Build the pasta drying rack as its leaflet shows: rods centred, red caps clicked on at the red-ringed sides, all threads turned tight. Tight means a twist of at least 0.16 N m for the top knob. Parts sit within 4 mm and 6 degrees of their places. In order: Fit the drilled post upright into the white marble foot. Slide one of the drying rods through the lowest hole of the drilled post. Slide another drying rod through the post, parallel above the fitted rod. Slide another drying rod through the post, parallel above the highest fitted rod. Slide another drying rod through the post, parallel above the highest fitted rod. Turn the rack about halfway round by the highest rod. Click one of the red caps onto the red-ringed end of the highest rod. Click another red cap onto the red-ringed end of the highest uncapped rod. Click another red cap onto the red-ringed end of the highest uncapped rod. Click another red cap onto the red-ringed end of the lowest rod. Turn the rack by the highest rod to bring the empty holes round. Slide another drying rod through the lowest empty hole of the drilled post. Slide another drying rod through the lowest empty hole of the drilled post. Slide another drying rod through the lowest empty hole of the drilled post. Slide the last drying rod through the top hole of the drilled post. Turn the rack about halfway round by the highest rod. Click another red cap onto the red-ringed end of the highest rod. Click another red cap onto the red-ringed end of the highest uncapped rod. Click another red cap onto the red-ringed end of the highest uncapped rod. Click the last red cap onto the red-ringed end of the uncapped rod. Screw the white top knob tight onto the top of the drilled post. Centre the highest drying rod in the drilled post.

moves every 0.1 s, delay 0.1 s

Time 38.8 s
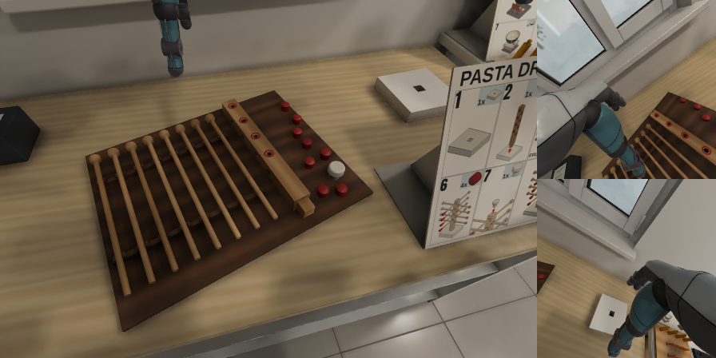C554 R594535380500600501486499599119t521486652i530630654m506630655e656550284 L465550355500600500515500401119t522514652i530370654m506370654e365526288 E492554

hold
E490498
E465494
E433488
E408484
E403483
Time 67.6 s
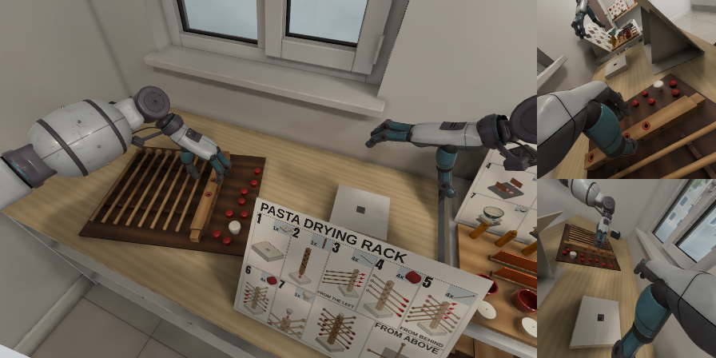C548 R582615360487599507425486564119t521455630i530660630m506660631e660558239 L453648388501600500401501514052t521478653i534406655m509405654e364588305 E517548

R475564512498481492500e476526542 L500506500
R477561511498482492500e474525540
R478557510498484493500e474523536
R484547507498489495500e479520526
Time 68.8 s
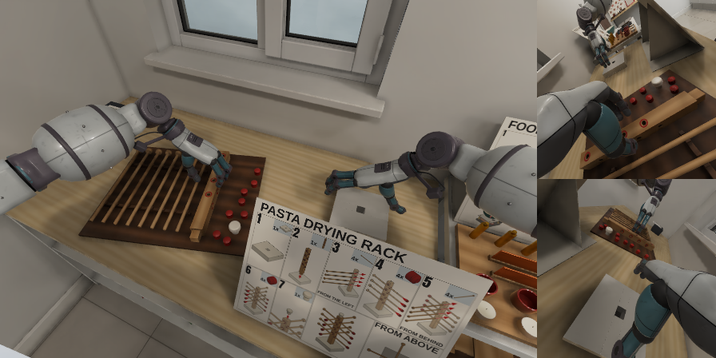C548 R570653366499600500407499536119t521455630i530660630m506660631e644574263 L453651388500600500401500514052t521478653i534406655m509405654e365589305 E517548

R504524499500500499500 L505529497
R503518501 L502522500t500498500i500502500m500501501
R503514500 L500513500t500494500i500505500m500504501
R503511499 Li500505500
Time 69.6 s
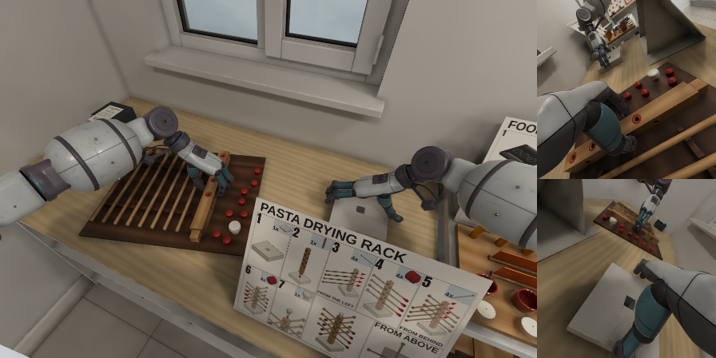C548 R572664366500600500407500536119t521455630i530660630m506660631e642580263 L454661387500600500401500514037t522471653i534413655m509413655e367594304 E517548

Rt500506504i500495505m500495505 Lt500501500i500505500m500506500
Ri500495505 Lt500501500i500501500m500502500
Rt500505504i500495505m500495505 Lt501483496i499508498m500508497
Rt500504506i500495505m500495505 Lt503464488i498515495m499514493
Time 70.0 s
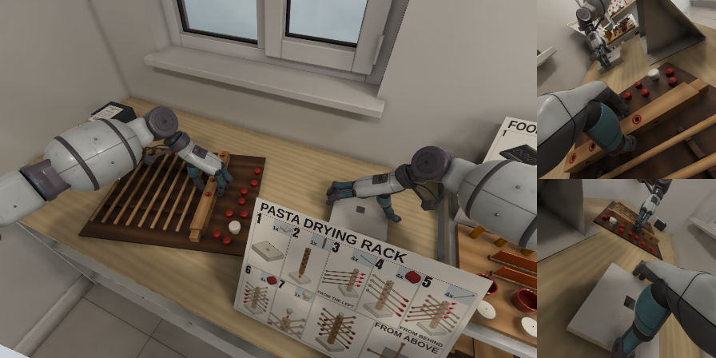C548 R572664366500600500407500536119t522460633i530656635m506656636e642580262 L454661387500600500401500514034t522471654i534417655m509417655e367594304 E517548

Ri500495505m500495505 Lt505452480i497522492m499521490
Rt500503504i500494505m500495504 Lt505454481
Rt500504503i500494505m500495505 Li497523492m499522490
Ri500498501m500495504
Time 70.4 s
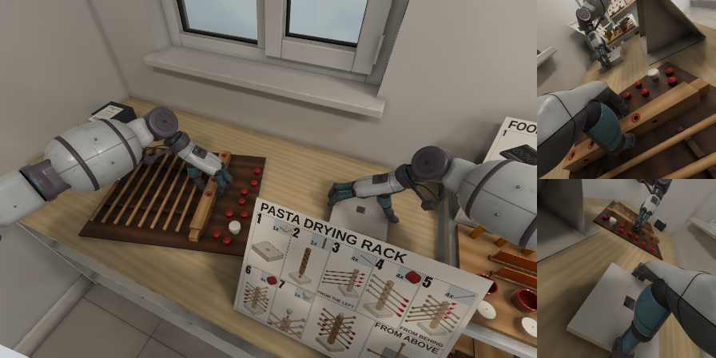C548 R572664366500600500407500536119t522464639i530650640m506650641e642580262 L454662387500600500401500514027t522466652i533418654m509417654e367594304 E517548

Rt500505502i500494502m500498500
Rt500517508i500484506m500493500
Rt501532513i499474509m500488502
Rt502538514i499472509m500486503
Rt502538513i499471509m500485503
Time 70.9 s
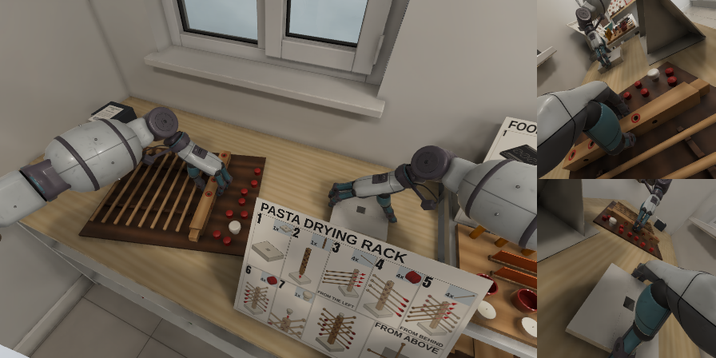C548 R572663366501600500407500536119t522468641i530647642m506647642e643580263 L454662387500600500401500514027t522466652i533418654m510418654e367594304 E517548

hold
Rt501536512m500485504
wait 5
L500498500
Rt500534511i500470510m500484504
hold
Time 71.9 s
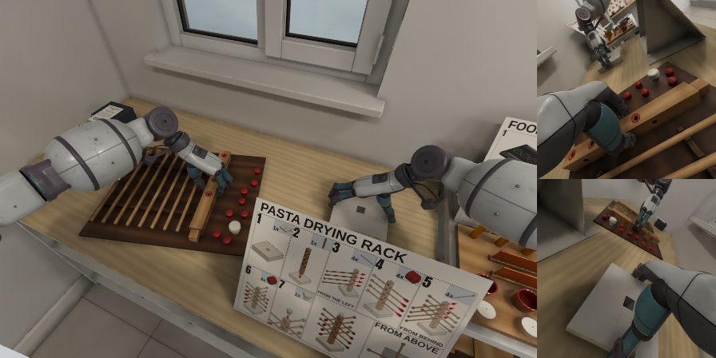C548 R572663366501600500407501536119t522470643i530647642m506648643e643579263 L454661387500600500401500514027t522466652i533418654m510418654e367594304 E517548

hold
R497501500501506501500
R493501501501513501500e505496495
R489501501501520501500e506493495
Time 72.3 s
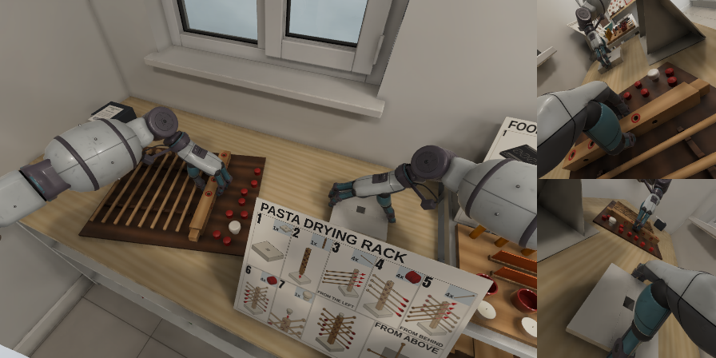C548 R572663366501600500408500538119t521470643i531646642m507647643e643579262 L454661387500600500401500514027t522466652i533418654m510418654e367594304 E517548

R486501503500524500500t507535512i497472508
R484502504500526500500t512536512i495473507
R485502503501526500500t513536512m497485503
R486502502501526500500
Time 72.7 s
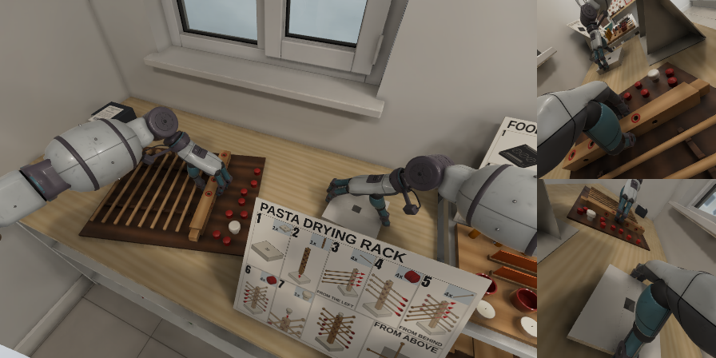C548 R567663367500600500421500561119t515469642i532644643m508646643e645577261 L454661387500600500401500514027t522466652i533418654m510418654e367594304 E517548

R486502502501527500500t512535512 L501499500
R486501503501527500500
R486501503501526500500t513535512i496472508m498485503
R488501503501522500500e494517499
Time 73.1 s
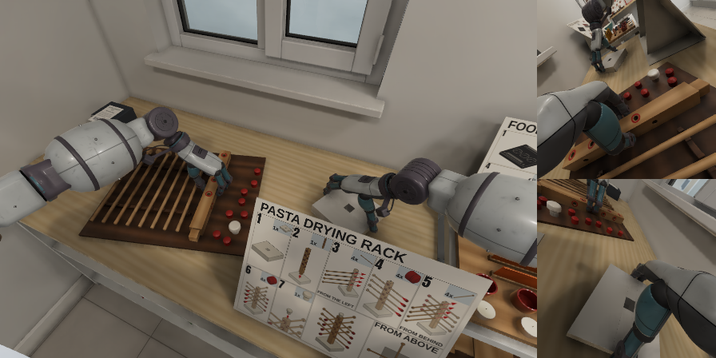C548 R562663368501600500444500583119t518469642i531645643m507646643e644579261 L454661387500600500401500514027t522466652i533418654m510418654e367594305 E517548

R491501502501518500500e494514500
R495501502
R497501501501507501500
Rt513535512
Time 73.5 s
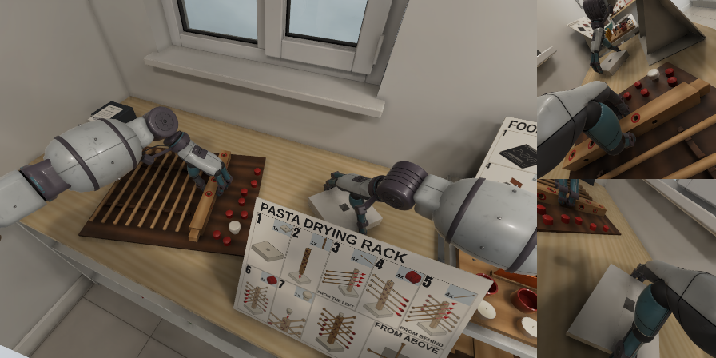C548 R559663368501600500462501593119t519469642i530645643m506646643e642583261 L454661387500600500401500514027t522466652i533418654m510418654e367594304 E517548

hold
hold
R498500500501502500500t504517507i498486505m499493502 L500484500e496491502
R499500500500500500500t499500500i501500500m501500500 L501468499e493485503
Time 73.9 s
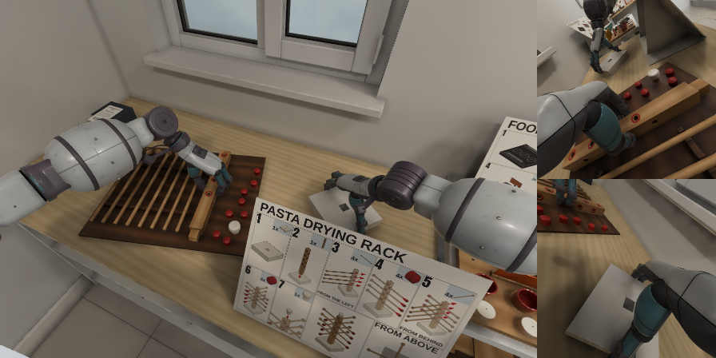C548 R559663368500600499463501593119t521468643i530645643m505646643e642583261 L454661387500600500401500514027t522466652i533418654m510418654e367594304 E517548

Ri501500500m501501500 L509452498504502497500e490483501
R499497500t497499500i501501500m501501499 L521449494508505494500e491488499
R499484500t498499499i500501499m500501498 L534451491513508490500e492493496
R500467500t499498498m500501498 L543457489516510487500e495499495
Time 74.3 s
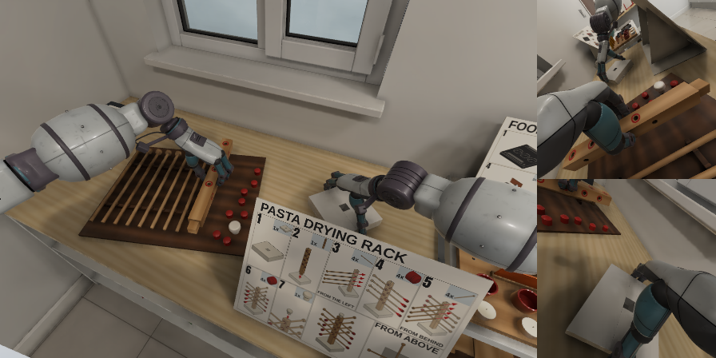C548 R560663368501600499463501593119t520467642i530647642m506647643e642582261 L458646386504600505402503517027t522466652i533418654m510418654e364588304 E517548

R504449500t500496494i500505495m500506495 L549465486518512485500
R508440498500501500500t501493492i500510491m500510492 L550467486520512485500
R514435497500502500500t502492492i500511490m500511491e516467492 L551469486520512484500
R519436494500503500500t501494494i500508493e517465489 L552471487520512484500
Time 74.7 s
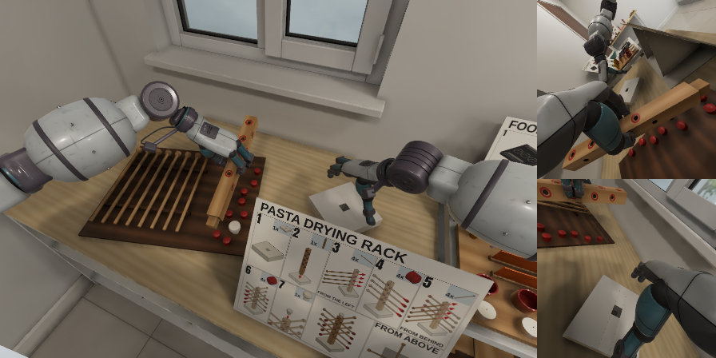C548 R561645368500600500463500593119t520462636i530651638m506652638e646575259 L478630382524593527407514534027t522466652i533418654m510418654e363589303 E517548

R523436494500504500500t501496496m500504497e517466486 L553475488521513484500
R525437493499504500500i500502499e516469485 L553477488521513484500
R527438493499504500500e515470484 L553479488521513484500
R528439492499504500500e514471482 L553482488521513484500
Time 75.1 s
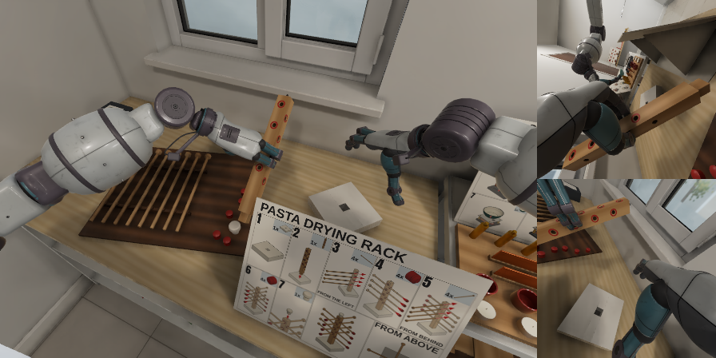C548 R569620365501600500468500595119t521456630i530659631m506660632e653562254 L500619378549575545419521555027t522466652i533418654m510418654e369598302 E517548

R529439492500504501500e512472481 L554484489521513484500
R531439492500505500500e511473481 L554487489521512484500
R534443491499505500500e511475480 L554490490521512484500
R537444490499505500500e510476479 L554493490521513484500
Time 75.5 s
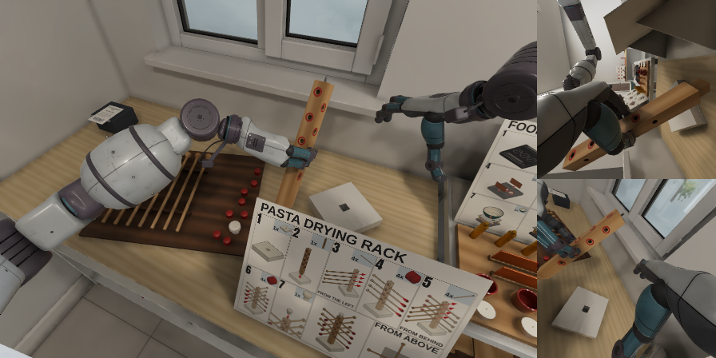C548 R581596362500600501474499596119t521456630i530660631m506660632e658551247 L523611374572547552435518574027t522466652i533418654m510418654e382613303 E517548

R541447489500506500500e510478476 L554494491521513484500
R544451487500507500500e510481473 L554497491520512484500
R548462486500508500500e509486472 L548504491518510486500
R548469486500507500500e508489471 L539508494515508489500
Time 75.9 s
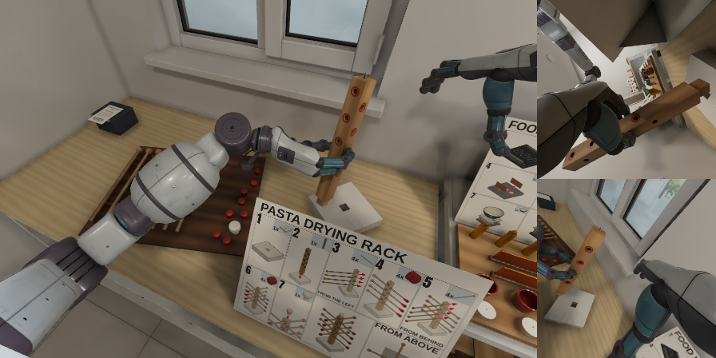C548 R596574357500600501482499598119t521456630i530660631m506660632e662542237 L545608370588515546453508588027t522466652i533418654m510418654e404628301 E517548

R539481489500506500500 L523514497509505494500
R527489492500504500500 L509516499504502498500
R513497496 L500512500
hold
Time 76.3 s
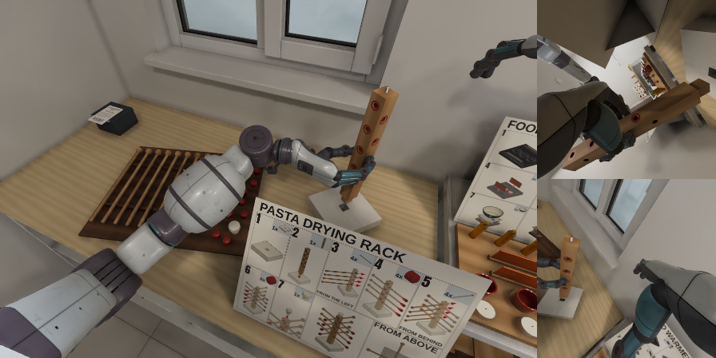C548 R612565353500600501490499599119t521456630i530660631m506660632e664539227 L556612368592500539461500592027t522466652i533418654m510418654e416634299 E517548

hold
R500500500
hold
L500500500500501500500
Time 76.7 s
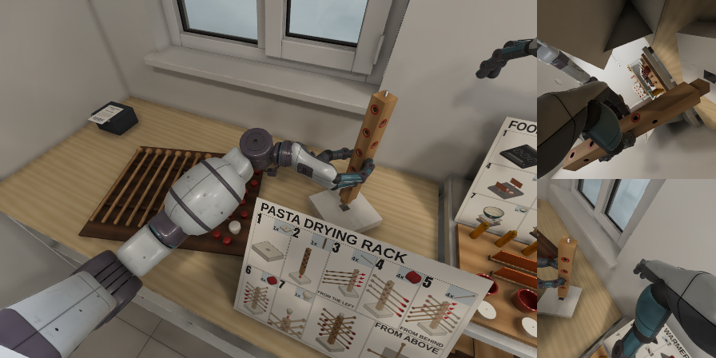C548 R613565352500600501490499600119t521456630i530660631m506660632e665539226 L556613368592500540460499592027t522466652i533418654m510418654e417635299 E517548

L499503499500504500500
L499505499499506500500
L499506500499506500500
L500505500499506500500
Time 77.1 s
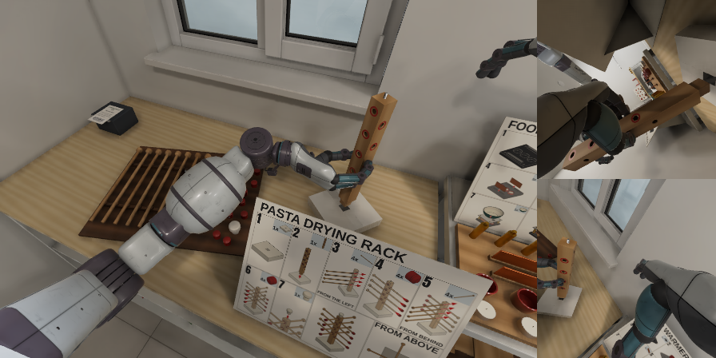C548 R613565352500600501490499600119t521456630i530660631m506660632e665539226 L556614368594500535465500594027t522466652i533418654m510418654e418634300 E517548

L499505499500505500500
L499505499500504500500
L499506500
L500505500
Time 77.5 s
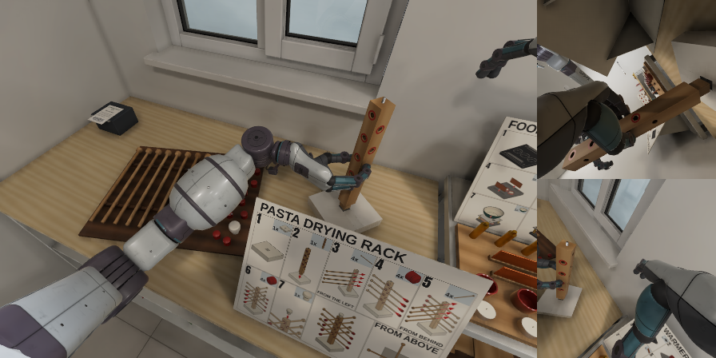C548 R613565352500600501490499600119t521456630i530660631m506660632e665539226 L556617367596500529471500596027t522466652i533418654m510418654e420634301 E517548

L500506500
L500506500
L500506500
L500505500t504458483m498523490
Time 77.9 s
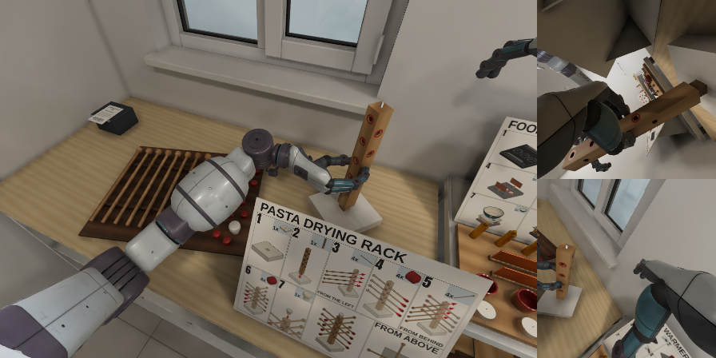C548 R613565352500600501490499600119t521456630i530660631m506660632e665539226 L556619367596500528472501596027t522466652i533418654m510418654e420634300 E517548

L500505500e499499501
L500505500
L500506500
L500507499
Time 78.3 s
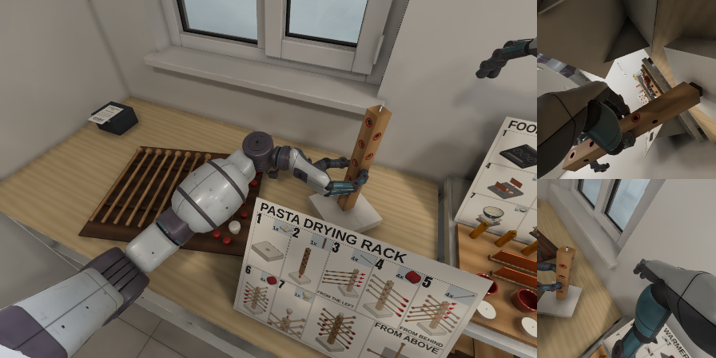C548 R613565352500600501490499600119t521456630i530660631m506660632e665539226 L556622367596500528472501596027t522466652i533418654m509418654e420634300 E517548

L500506499
L500504500
L500502500
hold
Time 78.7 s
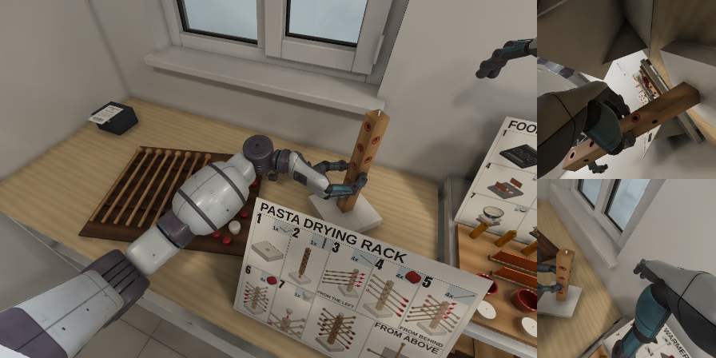C548 R613565352500600501490499600119t521456630i530660631m506660632e665539226 L556624367596500528472501596027t522466652i533418654m509418654e420635299 E517548

hold
L500501500t502475492i499513496m499513495
Lt500498500i500501500m500501500
Lt500501500i500499500m500499500
hold
Lt500500499i500499500
Li500499500m500499500
Lt501503500i500496500m500496500
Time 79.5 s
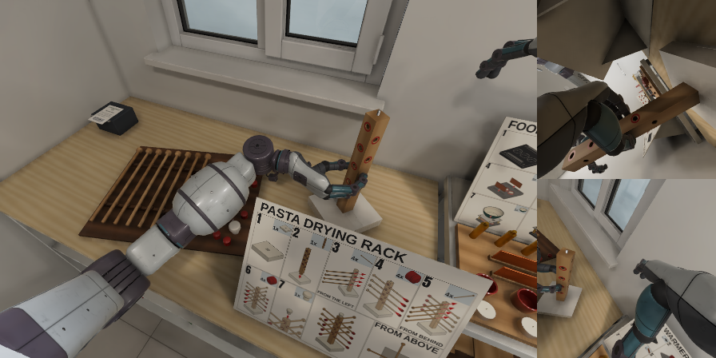C548 R613565352500600501490499600119t521456630i530660631m506660632e665539226 L556624367596500528472501596033t521469653i533416654m509416655e421635299 E517548

Lt501508501i500491500m500491500
Lt500512501i500490500m500490500
Lt500508500i500494500m500494500
Lt499503500
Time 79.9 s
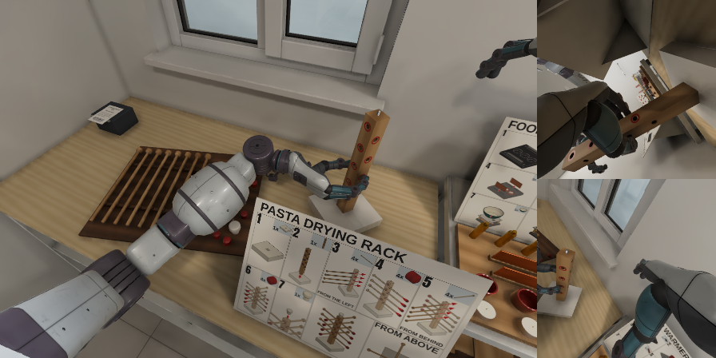C548 R613565352500600501490499600119t521456630i530660631m506660632e665539226 L556624367596500528472501596051t522478653i533407655m509406655e421635299 E517548

hold
hold
Lt500499500
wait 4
L500501500
hold
hold
hold
